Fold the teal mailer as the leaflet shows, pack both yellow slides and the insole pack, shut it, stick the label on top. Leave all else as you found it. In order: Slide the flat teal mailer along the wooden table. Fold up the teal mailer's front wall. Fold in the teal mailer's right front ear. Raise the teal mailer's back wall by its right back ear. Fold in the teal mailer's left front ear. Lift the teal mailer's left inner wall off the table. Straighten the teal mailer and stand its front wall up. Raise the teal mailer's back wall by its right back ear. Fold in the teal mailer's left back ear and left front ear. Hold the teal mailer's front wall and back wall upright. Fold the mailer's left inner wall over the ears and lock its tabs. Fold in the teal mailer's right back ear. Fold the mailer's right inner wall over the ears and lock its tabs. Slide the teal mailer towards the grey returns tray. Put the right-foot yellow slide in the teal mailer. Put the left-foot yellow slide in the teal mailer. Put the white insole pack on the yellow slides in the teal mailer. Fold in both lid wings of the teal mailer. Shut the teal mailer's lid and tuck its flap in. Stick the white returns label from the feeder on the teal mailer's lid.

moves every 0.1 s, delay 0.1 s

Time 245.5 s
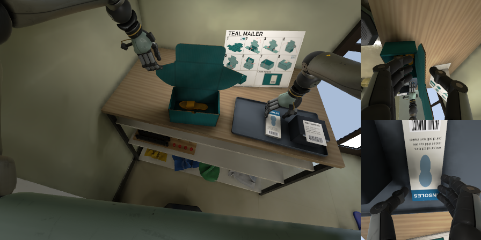C555 R623654375499600501405499530061t500465645i523550647m500544646r477543646e608554305 L472601403538591514514479597036t500528645i523474647m500474647r477474647e411524323 E506554

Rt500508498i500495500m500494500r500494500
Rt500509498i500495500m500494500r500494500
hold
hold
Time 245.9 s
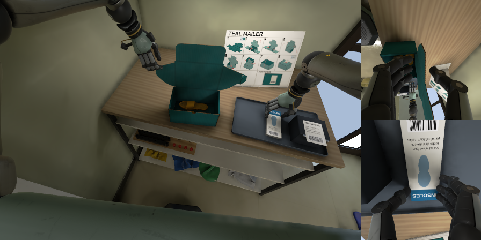C555 R622654375499600501405499530052t500471644i523546647m500541646r477540646e608554305 L472601403538591514514479597036t500528645i523474647m500474647r477474647e412524323 E506554

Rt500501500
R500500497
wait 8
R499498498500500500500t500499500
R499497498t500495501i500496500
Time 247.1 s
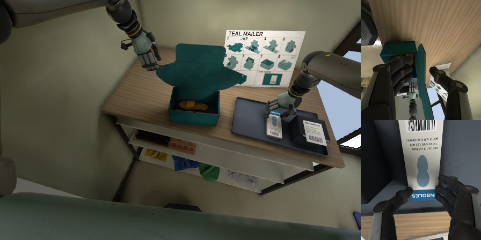C555 R622654375499600501405499530048t500474643i523544647m500539646r477538647e609554305 L472601403538591514514479597036t500528645i523474647m500474647r477474647e411524323 E506554

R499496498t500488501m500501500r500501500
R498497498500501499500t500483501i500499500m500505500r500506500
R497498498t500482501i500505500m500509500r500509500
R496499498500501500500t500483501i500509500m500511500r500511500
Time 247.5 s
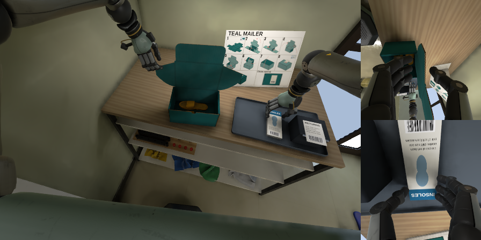C555 R622653375500600501405500531061t500462645i523542647m500541647r477540647e609553305 L472601403538591514514479597036t500528645i523474647m500474647r477474647e411524323 E506554

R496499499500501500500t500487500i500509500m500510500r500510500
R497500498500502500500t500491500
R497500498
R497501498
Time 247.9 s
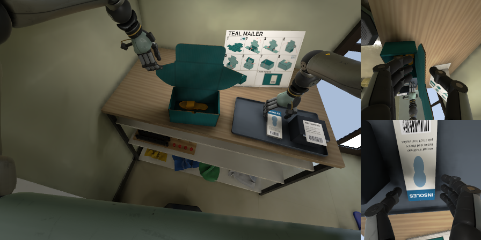C555 R621654375500600501405500533085t500448645i523551647m500551647r477551647e609553305 L472601403538591514514479597036t500528645i523474647m500474647r477474647e411524323 E506554

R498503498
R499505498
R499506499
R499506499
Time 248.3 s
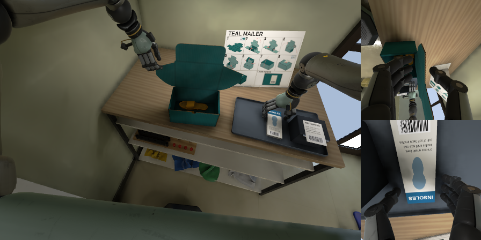C555 R620656375500600501406499533087t500447645i523551647m500552647r477551647e608554305 L472601403538591514514479597036t500528645i523474647m500474647r477474647e411524323 E506554

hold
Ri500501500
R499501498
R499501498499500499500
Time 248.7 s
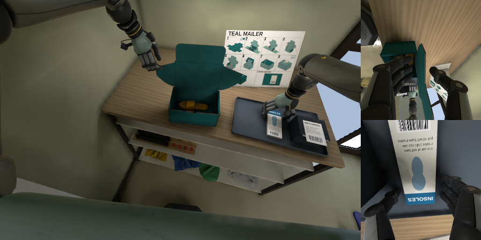C555 R620657375499600501406499533087t500447645i523551647m500552647r477551647e608556305 L472601403538591514514479597036t500528645i523474647m500474647r477474647e411524323 E506554

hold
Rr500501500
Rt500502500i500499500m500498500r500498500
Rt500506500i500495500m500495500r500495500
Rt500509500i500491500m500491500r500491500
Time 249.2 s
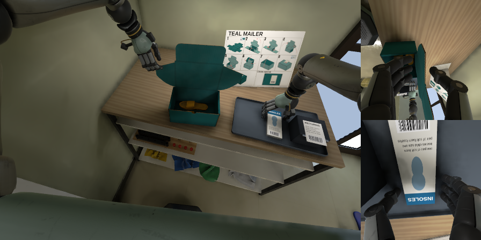C555 R620657375499600501406499533087t500447645i523551647m500552647r477551647e607556306 L472601403538591514514479597036t500528645i523474647m500474647r477474647e412524323 E506554

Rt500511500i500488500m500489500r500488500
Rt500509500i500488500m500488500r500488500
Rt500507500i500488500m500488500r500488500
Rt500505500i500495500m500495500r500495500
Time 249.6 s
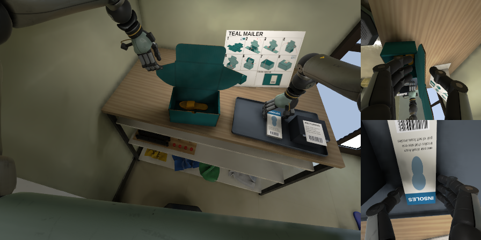C555 R620657375500600501406499533069t500455645i523542646m500542646r477542646e607556306 L472601403538591514514479597036t500528645i523474647m500474647r477474647e412524323 E506554

Rt500495500i500499500m500500501r500499500
Rt500501500i500499500m500499500r500499500
Rt500505500i500497500m500497500r500497500
Rt500509499i500495499m500494499r500494499
hold
Rt500510499i500491499m500491499r500491499
Rt500510499
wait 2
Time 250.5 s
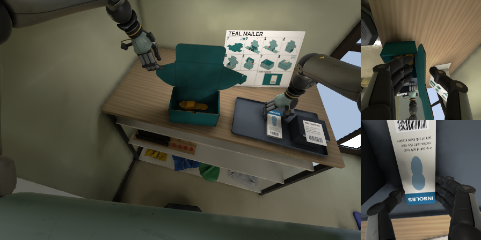C555 R620657375499600501406499533063t500456645i523536646m500537646r477537646e607556306 L472601403538591514514479597036t500528645i523474647m500474647r477474647e412524323 E506554

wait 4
R500496497
R499490498
R496482500
R494475499
R492471499
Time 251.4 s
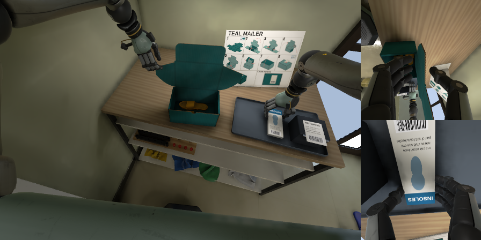C555 R619653375500600500406500533063t500456645i523536646m500536646r477536646e607553305 L472601403538591514514479597036t500528645i523474647m500474647r477474647e411524323 E506554

R492472499
R495483498
R498494498
hold
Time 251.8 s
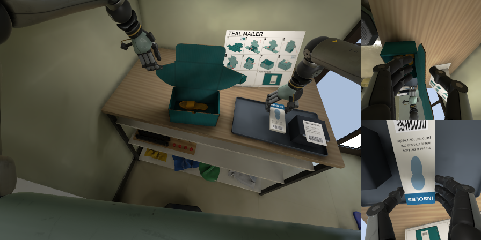C555 R617643376500600500405500533063t500456645i523536646m500536646r477536646e610547304 L472601403538591514514479597036t500528645i523474647m500474647r477474647e411524323 E506554

hold
R485486496
R471473495
R464471494501495500500
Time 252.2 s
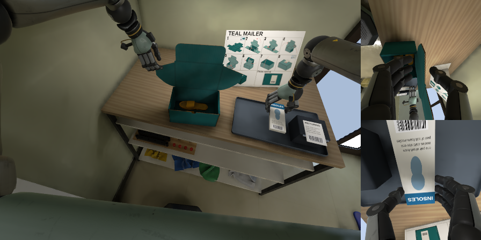C555 R615641375500600500405500533063t500456645i523536646m500536646r477536646e610546303 L472601403538591514514479597036t500528645i523474647m500474647r477474647e411524323 E506554

R462479493501489500500
R460486494501484501500e496489502
R459490494500479501500e493490504
R458492493501477500500e492492505
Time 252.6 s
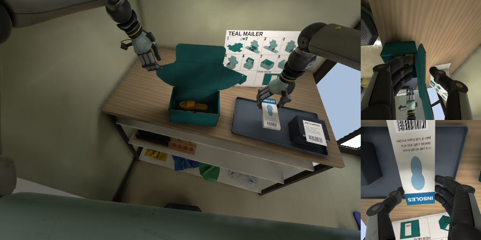C555 R599632373500600502402500519063t500456645i523536646m500536646r477536646e612539302 L472601403538591514514479597036t500528645i523474647m500474647r477474647e411524323 E506554

R458492493501477500500e492494505
R457491493501477501500e490492506
R458492493501476501500
R459493493501476501500
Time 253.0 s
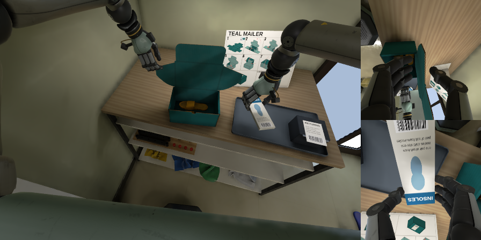C555 R581628371499600503401500484063t500456645i523536646m500536646r477536646e610535303 L472601403538591514514479597036t500528645i523474647m500474647r477474647e411524323 E506554

R459492494502477501500
R458492495502477501500
R458493496501477501500
R457495499501478500500
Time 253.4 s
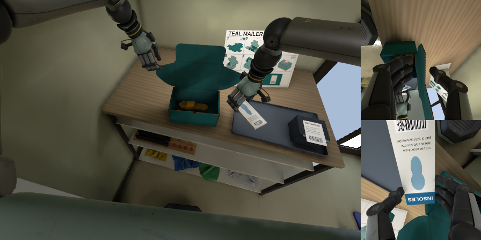C555 R563625369497600505413500451063t500456645i523536646m500536646r477536646e605533305 L472601403538591514514479597036t500528645i523474647m500474647r477474647e411524323 E506554

R456496502501479500500e469494516
R452497506500480501500e462496518
R450498510500481501500e457498518
R449500512501481500500
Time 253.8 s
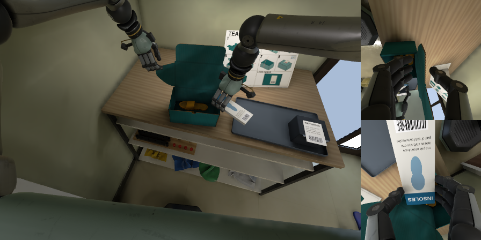C555 R543624370495600505433500426063t500456645i523536646m500536646r477536646e593530312 L472601403538591514514479597036t500528645i523474647m500474647r477474647e412524323 E506554

R448500514501481500500
R449501515500482500500
R450501515500482500500
R449501514501482500500
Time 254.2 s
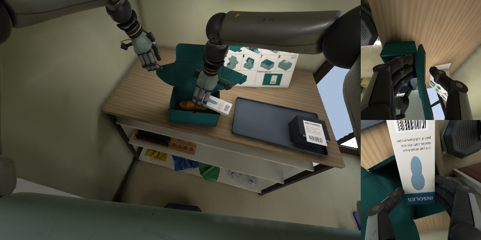C555 R521624376494600503457500410063t500456645i523536646m500536646r477536646e571531318 L472601403538591514514479597036t500528645i523474647m500474647r477474647e412524323 E506554

R453501513501483500500
R471500508501489500500
R491499502
hold
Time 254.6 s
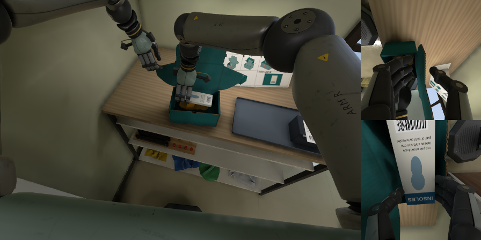C555 R502625381494600501479500402063t500456645i523536646m500536646r477536646e549534319 L472601403538591514514479597036t500528645i523474647m500474647r477474647e412524323 E506554

hold
hold
hold
hold
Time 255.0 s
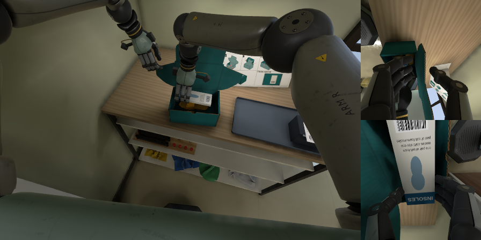C555 R502625382493600502479501402063t500456645i523536646m500536646r477536646e548534319 L472601403538591514515479597036t500528645i523474647m500474647r477474647e412524323 E506554

R501499497
hold
R503499498
hold
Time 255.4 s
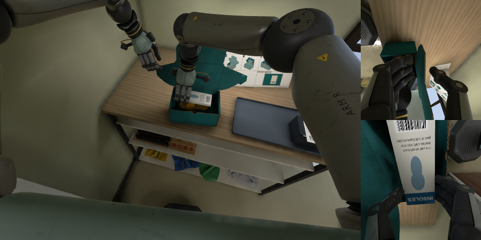C555 R502625381493600502479501402063t500456645i523536646m500536646r477536646e549534319 L472601403538591514514479597036t500528645i523474647m500474647r477474647e412524323 E506554

hold
R500517503499495497500
R500534507499491495500
R498535505500493496500
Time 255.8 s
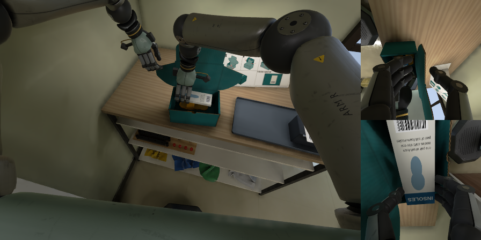C555 R502628382495600501481500402063t500456645i523536646m500536646r477536646e545536319 L472601403538591514514479597036t500528645i523474647m500474647r477474647e412524323 E506554

R500528503
R502526500
R503523499
R502517498
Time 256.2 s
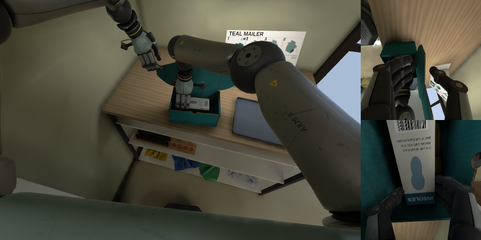C555 R502642384498600500487500401063t500456645i523536646m500536646r477536646e537547318 L472601403538591514514479597036t500528645i523474647m500474647r477474647e412524323 E506554

R501511498
R501505498
hold
R502499497
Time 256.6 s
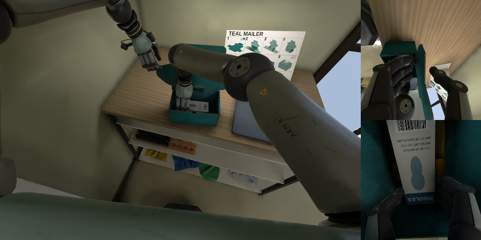C555 R502648385498600501487500401063t500456645i523536646m500536646r477536646e535552318 L472601403538591514514479597036t500528645i523474647m500474647r477474647e412524323 E506554

hold
hold
hold
R503499497
hold
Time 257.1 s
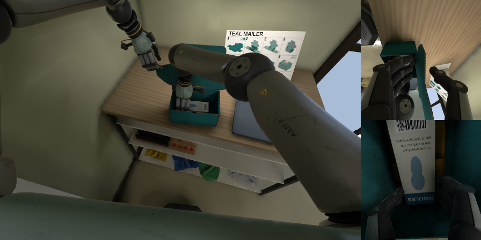C555 R502648385498600501487501401063t500456645i523536646m500536646r477536646e535552318 L472601403538591514514479597036t500528645i523474647m500474647r477474647e412524323 E506554

R503499497
hold
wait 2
Rt500519498i500491499m500491499r500490499
R502501497t500517498r500491499
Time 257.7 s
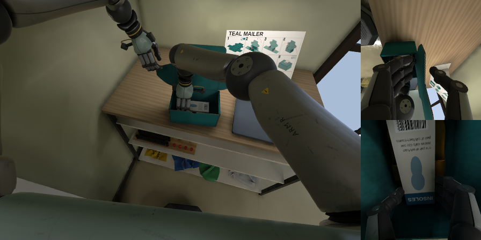C555 R502648385498600501487501401063t500456645i523536646m500536646r477536646e536552318 L472601403538591514514479597036t500528645i523474647m500474647r477474647e412524323 E506554

Rt500506500i500497500m500497500r500497500
Rt500499500i500501500m500501500r500501500
hold
Rt500499500i500501500m500501500r500501500
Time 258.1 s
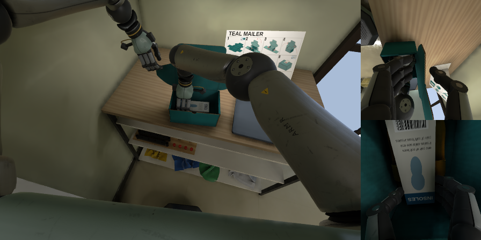C555 R503649385499600501487501401065t500454645i523537646m500537646r477537647e536552318 L472601403538591514514479597036t500528645i523474647m500474647r477474647e412524323 E506554

Rt500499500i500501500m500501500r500501500
Rt500497500i500503500m500503500r500503500
Rt500493500i500510500m500509500r500509500
Rt500493500i500510500m500510500r500509500
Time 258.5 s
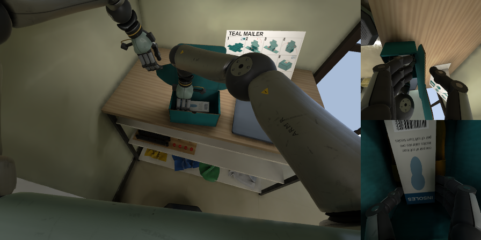C555 R503649385498600501487501401069t500453645i523539646m500539646r477539646e536552318 L472601403538591514514479597036t500528645i523474647m500474647r477474647e412524323 E506554

Rt500496500
Rt500499500
Rt500502500r500502500
hold
Rt500502500
R501498497
R501494497t500501500
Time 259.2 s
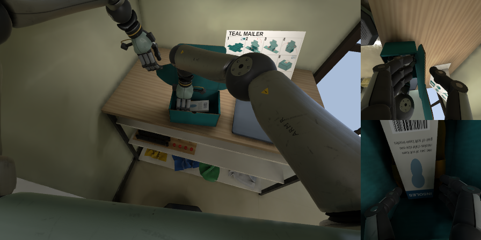C555 R503649385498600501487501401081t500449645i523547646m500548646r477548647e536552318 L472601403538591514514479597036t500528645i523474647m500474647r477474647e412524323 E506554

R501488497
R502475496
R503463495500501500500
R507457492500504502500
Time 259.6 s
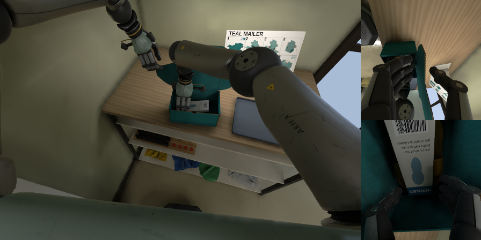C555 R502643384498600501487501401080t500450645i523547646m500548646r477548647e538547318 L472601403538591514514479597036t500528645i523474647m500474647r477474647e412524323 E506554

R512456489500506504500t500502500i500498500m500498500r500498500
R524462489500506505500t500506500i500494500m500494500r500495500
R535469489500504506500t500509500i500491500m500491500r500491500e554474497
R543475490500502506500t500511500i500489500m500489500r500489500
